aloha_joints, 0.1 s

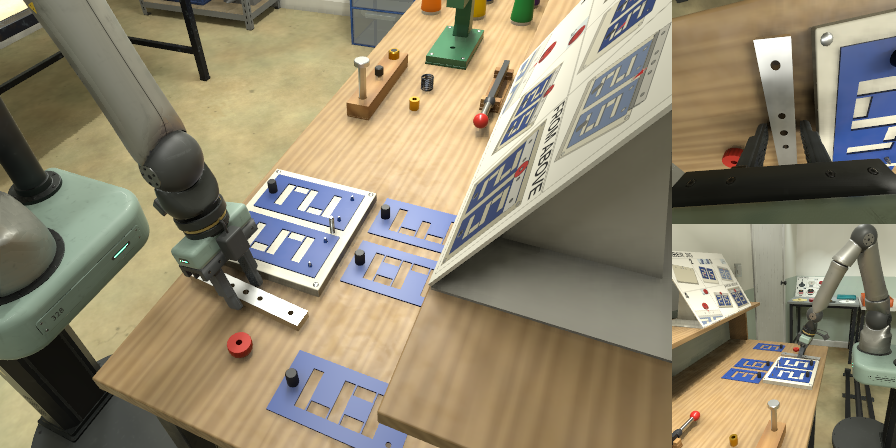R joints -55 21 -36 142 30 8 -1, 392 111 18, 28 -3 -96, 10 99 -1, 39. Torso joints 432. Base. Camera 745 -244 600, -34 63 -70, 91 42 -6
[-0.960, 0.361, -0.624, 2.475, 0.526, 0.136, -0.020, 0.35, 0.432, 0.000, 0.000, 0.000]

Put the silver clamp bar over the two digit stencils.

[-0.952, 0.360, -0.616, 2.475, 0.529, 0.133, -0.024, 0.35, 0.432, 0.000, 0.000, 0.000]
